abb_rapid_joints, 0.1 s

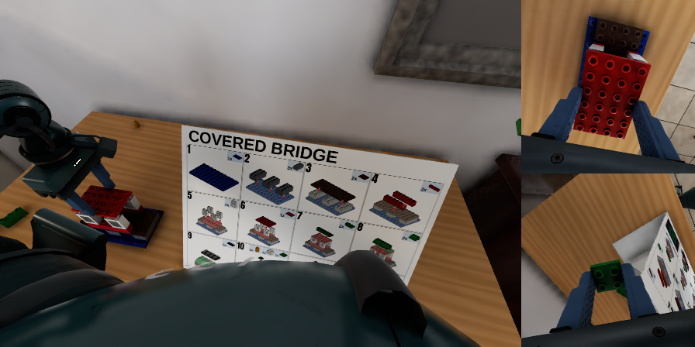R joints 114 45 -90 99 -70 103 -25, 440 -205 332, 1 1 -100, -99 16 -1, 31. L joints 101 115 -107 134 -98 88 -58, 227 432 118, 0 0 -100, -98 -21 0, 56. Torso joints 350. Base. Head 22 50. Camera 101 28 513, 59 24 -77, 37 -93 0
T_ROB_R: MoveAbsJ [114.4,45.4,-90.2,99.0,-70.1,103.5,-24.7], vmax, fine, tool0;
T_ROB_R: g_MoveTo 30.7;
T_ROB_L: MoveAbsJ [100.7,115.0,-106.8,134.5,-98.1,88.1,-57.9], vmax, fine, tool0;
T_ROB_L: g_MoveTo 56.5;
Set_torso [350.2];
Set_base [0.0,0.0,0.0];
Set_head [21.8,50.3];

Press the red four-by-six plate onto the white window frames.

T_ROB_R: g_MoveTo 0.0;
T_ROB_L: MoveAbsJ [100.0,114.8,-107.9,134.3,-99.1,86.6,-57.8], vmax, fine, tool0;
T_ROB_L: g_MoveTo 46.8;
Set_base [0.0,-0.1,0.0];
Set_head [21.7,50.3];
